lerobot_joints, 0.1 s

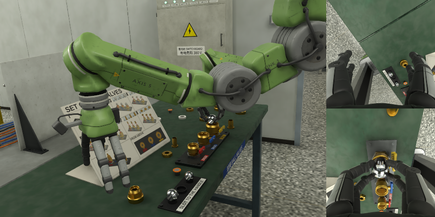R joints 15 -24 55 68 137 123 -57, 427 -289 95, 0 0 -100, -100 1 0, 24, tips 18 -20 146, 18 20 146, -18 20 146, -18 -21 146. L joints 35 -15 67 62 118 151 -128, 414 432 215, 0 0 -100, 86 -51 0, 126, tips 18 74 147, 18 -74 147, -18 -74 147, -18 74 147. Torso joints 847. Base. Camera -11 891 532, 48 -83 -29, -88 -48 -8
{"right_j1.pos": 14.9, "right_j2.pos": -23.7, "right_j3.pos": 54.9, "right_j4.pos": 67.9, "right_j5.pos": 137.4, "right_j6.pos": 122.9, "right_j7.pos": -57.2, "right_grip.pos": 19, "right_thumb_x.pos": 18.4, "right_thumb_y.pos": -20.2, "right_thumb_z.pos": 145.6, "right_index_x.pos": 18.4, "right_index_y.pos": 19.9, "right_index_z.pos": 145.6, "right_middle_x.pos": -18.4, "right_middle_y.pos": 20.4, "right_middle_z.pos": 145.9, "right_ring_x.pos": -18.4, "right_ring_y.pos": -20.6, "right_ring_z.pos": 145.9, "left_j1.pos": 35.3, "left_j2.pos": -14.6, "left_j3.pos": 66.8, "left_j4.pos": 61.6, "left_j5.pos": 117.8, "left_j6.pos": 150.6, "left_j7.pos": -128.1, "left_grip.pos": 100, "left_thumb_x.pos": 18.4, "left_thumb_y.pos": 74.0, "left_thumb_z.pos": 146.6, "left_index_x.pos": 18.4, "left_index_y.pos": -74.1, "left_index_z.pos": 146.5, "left_middle_x.pos": -18.4, "left_middle_y.pos": -74.1, "left_middle_z.pos": 146.5, "left_ring_x.pos": -18.4, "left_ring_y.pos": 74.1, "left_ring_z.pos": 146.5, "t1.pos": 847.5, "forward.pos": 0.0, "left.pos": 0.0, "turn_left.pos": 0.0}

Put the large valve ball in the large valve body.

{"right_j1.pos": 14.9, "right_j2.pos": -23.7, "right_j3.pos": 54.4, "right_j4.pos": 68.0, "right_j5.pos": 137.8, "right_j6.pos": 122.2, "right_j7.pos": -56.8, "right_grip.pos": 8, "right_thumb_x.pos": 18.0, "right_thumb_y.pos": -14.4, "right_thumb_z.pos": 143.7, "right_index_x.pos": 18.4, "right_index_y.pos": 11.0, "right_index_z.pos": 142.8, "right_middle_x.pos": -18.4, "right_middle_y.pos": 11.3, "right_middle_z.pos": 142.9, "right_ring_x.pos": -18.4, "right_ring_y.pos": -9.8, "right_ring_z.pos": 142.1, "left_j1.pos": 35.3, "left_j2.pos": -14.6, "left_j3.pos": 66.8, "left_j4.pos": 61.6, "left_j5.pos": 117.8, "left_j6.pos": 150.6, "left_j7.pos": -128.1, "left_grip.pos": 100, "left_thumb_x.pos": 18.4, "left_thumb_y.pos": 74.0, "left_thumb_z.pos": 146.6, "left_index_x.pos": 18.4, "left_index_y.pos": -74.1, "left_index_z.pos": 146.5, "left_middle_x.pos": -18.4, "left_middle_y.pos": -74.1, "left_middle_z.pos": 146.5, "left_ring_x.pos": -18.4, "left_ring_y.pos": 74.1, "left_ring_z.pos": 146.5, "t1.pos": 847.6, "forward.pos": -0.1, "left.pos": 0.2, "turn_left.pos": 0.0}
